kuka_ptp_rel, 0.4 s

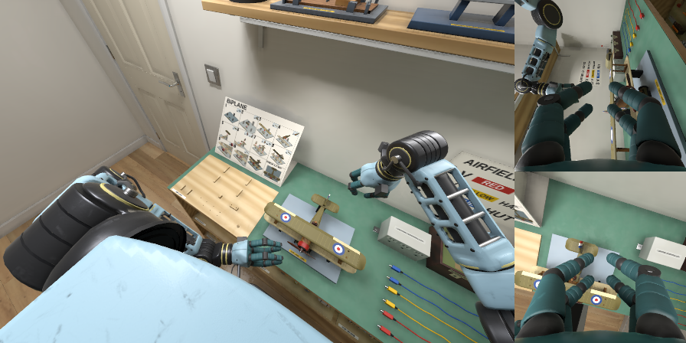R joints 55 20 -53 93 -134 100 -53, 536 -65 269, 25 7 -97, 27 -96 0, 16, tips 19 -16 132, 19 16 131, -19 17 131, -19 -17 131. L joints 14 61 -94 110 51 48 -26, 262 66 156, 55 -84 2, -1 -4 -100, 22, tips 19 19 131, 19 -19 131, -19 -19 131, -19 19 131. Torso joints 855. Base. Head 33 52. Camera 116 42 728, 52 34 -79, 54 -84 0

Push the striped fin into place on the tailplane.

END
